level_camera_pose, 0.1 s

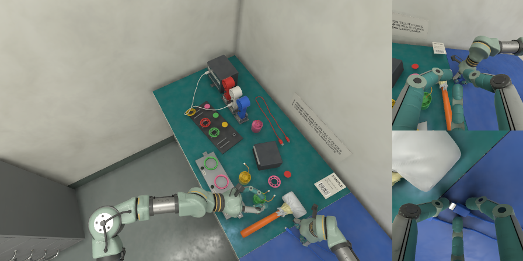R 383 1101 52, -1 100 0, 67 1 -74, 31, tips 0 -24 147, 20 12 146, -20 12 147. L 163 822 131, 94 33 3, 28 -73 -62, 20, tips 0 18 147, 15 -9 146, -16 -9 146. Base. Camera 1116, -7 88 46, 100 8 0
R596775263499600500567501426031t500500500i500500500m500500500 L541706283594533503528427438020t500500500i500500500m500500500 B500500500

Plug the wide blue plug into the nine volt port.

R596776263499600500567501426025t500505500i496498500m504497500
